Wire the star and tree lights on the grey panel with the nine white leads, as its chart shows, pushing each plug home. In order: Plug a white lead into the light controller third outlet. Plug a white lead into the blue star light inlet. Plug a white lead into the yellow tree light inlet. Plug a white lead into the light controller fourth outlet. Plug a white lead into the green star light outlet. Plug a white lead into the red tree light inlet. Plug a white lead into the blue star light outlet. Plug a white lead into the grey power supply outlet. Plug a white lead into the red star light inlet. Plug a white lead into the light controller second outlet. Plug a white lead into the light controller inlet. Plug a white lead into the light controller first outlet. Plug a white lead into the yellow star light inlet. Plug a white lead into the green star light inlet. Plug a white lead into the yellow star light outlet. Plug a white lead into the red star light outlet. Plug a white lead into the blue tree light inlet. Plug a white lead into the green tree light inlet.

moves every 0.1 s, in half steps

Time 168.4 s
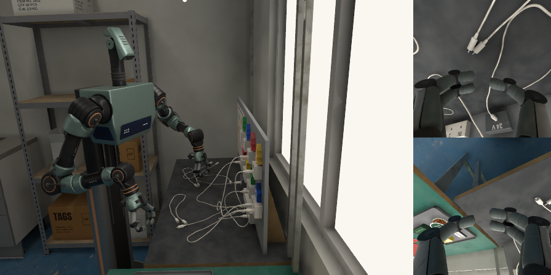C515 R438663510534593484542500591022t500480630i512519630m488519631e343625541 L495669650515598488562500579022t500520629i512481631m488481631e438597719

L578502547506560508500
L585506540504566502500
L585510530499566498500
L587512521494564495500
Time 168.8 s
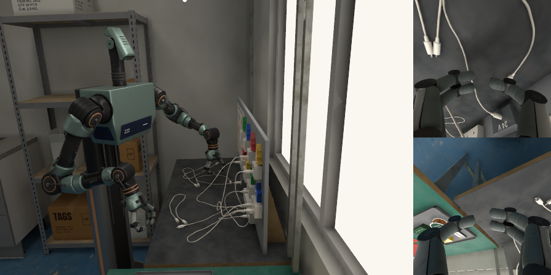C515 R438663510534593484542500591022t500480630i512519630m488519631e343625541 L513671658507599484590501544022t500520629i512481631m488481631e451593719

L589514515488562494500
L586516510485554493500
L572514505489540495500
L552510500495526496500
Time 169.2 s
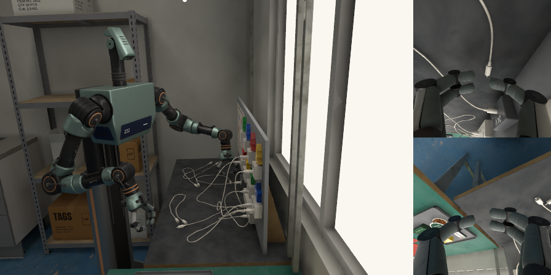C515 R438663510534593484542500591022t500480630i512519630m488519631e343625541 L530674659502597474599501512022t500520629i512481631m488481631e456603709

L525504497499514498500
L506500498
hold
hold
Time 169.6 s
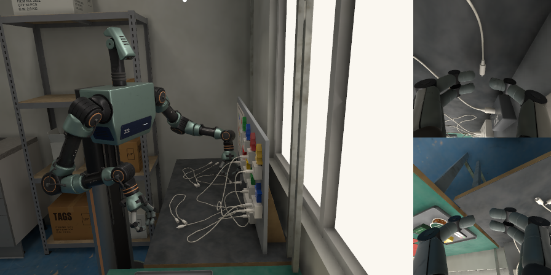C515 R438663510534593484542500591022t500480630i512519630m488519631e344625541 L532675659502596474600500507022t500520629i512481631m488481631e458607705

hold
hold
L499498498
L498496497
hold
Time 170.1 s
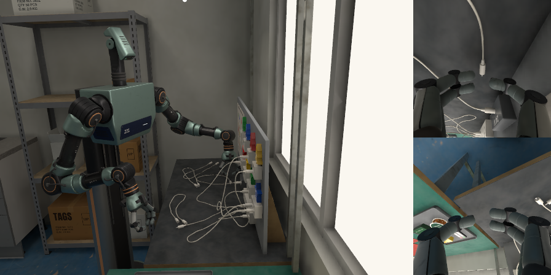C515 R438663510534593484542500591022t500480630i512519630m488519631e344625541 L532674658502597474600500508022t500520629i512481631m488481631e458607705

hold
hold
L498520501
L497540502
L496550501500498500500
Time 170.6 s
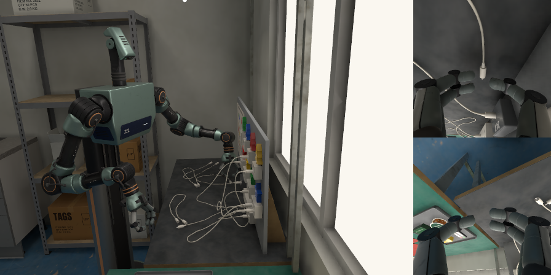C515 R438663510534593484542500591022t500480630i512519630m488519631e344625541 L531679659502597474600500508022t500520629i512481631m488481631e458609703

L498542501
L500530500502500499500
L500518500
hold
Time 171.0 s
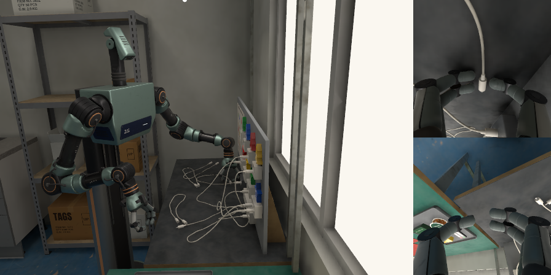C515 R438663510534593484542500591022t500480630i512519630m488519631e344625541 L532686659502597474600500508022t500520629i512481630m488481631e457613699

hold
L498502501
Lt500496500i500503501m500505499
Li500504501m500505500
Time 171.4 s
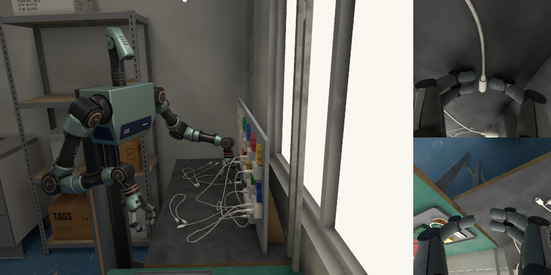C515 R438663510534593484542500591022t500480630i512519630m488519631e344625541 L531686659502597475600500508019t500518629i512483629m488483631e457613699

Lt500496500m500505500
Lt500497500i500504501m500505500
Lt500497500i500503501m500505500
Lt500497500i500503501m500505500
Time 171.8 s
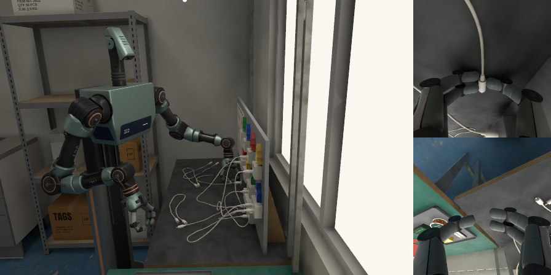C515 R438663510534593484542500591022t500480630i512519630m488519631e344625541 L532686659502597475600500508011t500515629i512487629m488488631e457613699

Lt500497500i500503501m500505500
Lt500501500i500503502m500500499
Lt500502500i500503502m500499500
Li500504501
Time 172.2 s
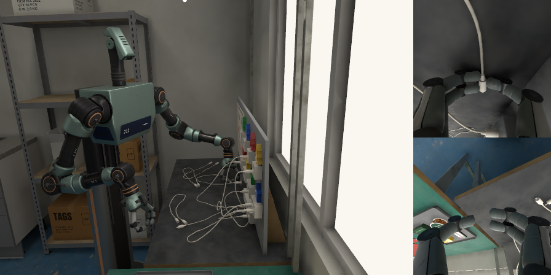C515 R438663510534593484542500591022t500480630i512519630m488519631e344625541 L531686659502597475600500508009t500515630i512490630m488489631e457613699

Li500504501
Li500504501
Lt500495498i500501500m500503499
Lt500487493i500506497m500509495
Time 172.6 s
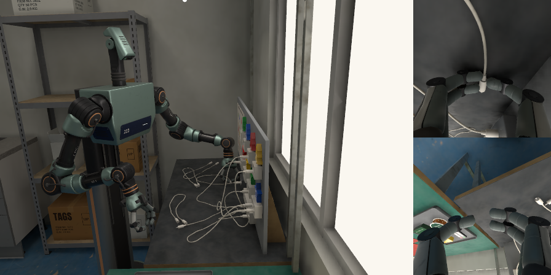C515 R438663510534593484542500591022t500480630i512519630m488519631e344625541 L531686659502597475600500508007t500515629i512493630m488489631e457613699

Lt500481487i500511492m500515491
Lt500480486i500514491m500517489
L498500501
L497494500i500514491
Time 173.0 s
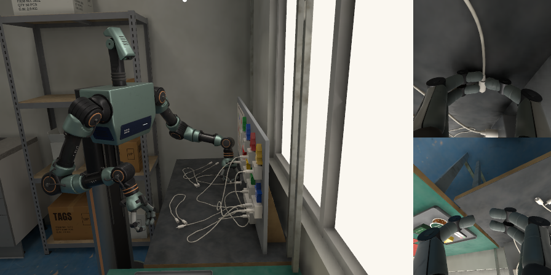C515 R438663510534593484542500591022t500480630i512519630m488519631e344625541 L532686659502597474600500508005t500513629i512493629m488489631e457613699

L497484500i500515491
L497472500t500481487i500514492m500517490
L498462501t500484490i500511494m500514492
L498458501t500485490
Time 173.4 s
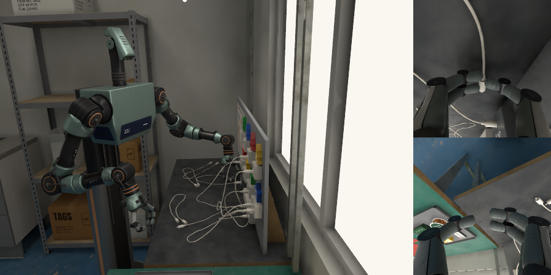C515 R438663510534593484542500591022t500480630i512519630m488519631e344625541 L532680659502597475600500508005t500513630i512493630m488489631e457611702

L497460500m500514492
L497474500
hold
hold
hold
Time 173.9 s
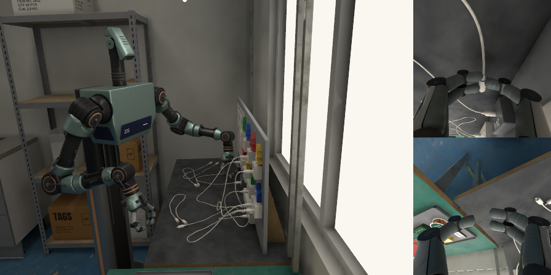C515 R438663510534593484542500591022t500480630i512519630m488519631e344625541 L531676659502597475600500508005t500513630i512493630m488489631e458607705

L470492499501496502500
L438486500502490503500
L407480498507484507500
L397480493510482510500t500484489i500512493m500515492
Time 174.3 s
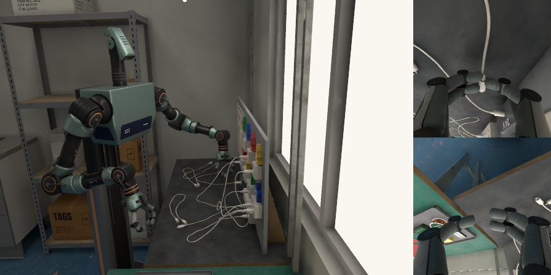C515 R438663510534593484542500591022t500480630i512519630m488519631e344625541 L521674659502597477599502514005t500513630i512493630m488489631e454600713

L389482486509478513500t500482487i500514492m500517490
L390486481508476514500t500480486i500515491m500518489
L392490474502474513500t500479484i500516490m500519488
L392492469498472514500t500480486i500515491m500518489
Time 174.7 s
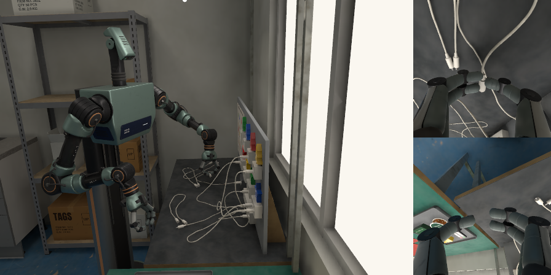C515 R438663510534593484542500591022t500480630i512519630m488519631e343625541 L499672655497598482595509531004t500513630i512493630m488489632e451587722

L395496464493470515500t500483488i500513492m500516491
L395498460493468515500m500515491
L396500454492466513500t500484489i500512493
L405498453491466511500
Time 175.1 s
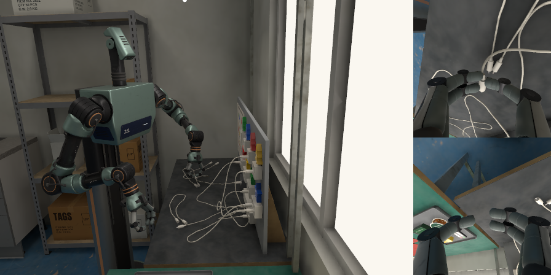C515 R438663510534593484542500591022t500480630i512519630m488519631e344625541 L477671648492597477584519550004t500513630i512493631m488490632e444584724

L427498447490468510500
L450500437490472510500
L471500429490474507500
L498500418487470507500
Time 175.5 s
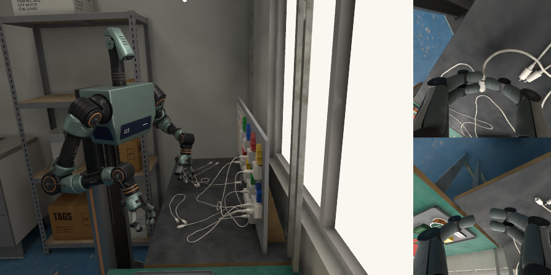C515 R438663510534593484542500591022t500480630i512519630m488519631e344625541 L466671635492594468571528565004t500513630i512493631m488490632e421602715

L522500408484466504500
L539500403482462503500
L548500402484462502500
L551500404484462502500
